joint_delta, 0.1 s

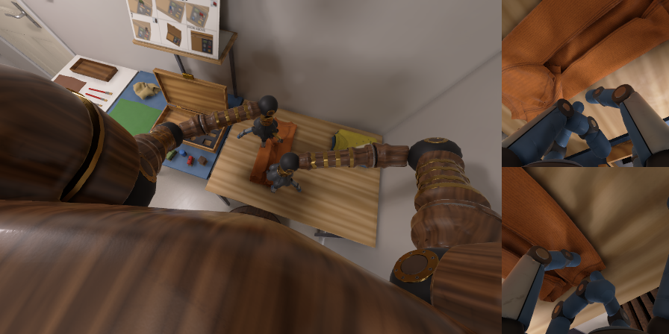R joints 31 67 -132 117 48 -63 -76, 375 -28 30, -4 8 -100, -100 1 4, 29, tips 0 -24 176, 140 0 161, 0 25 179, 26 0 113. L joints 46 44 -96 105 43 -96 69, 572 98 101, 1 -1 -100, -98 -19 -1, 11, tips 0 14 176, -26 0 114, 0 -17 179, -141 0 161. Torso joints 495. Base. Head 18 69. Camera 90 17 933, 34 11 -93, 31 -95 0

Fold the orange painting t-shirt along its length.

R500497496496496504500501t500500500i500500500m500500500r500500501 L514498485517503496484500t500501501i500500500m500500500r500500500 B500500500 E500500
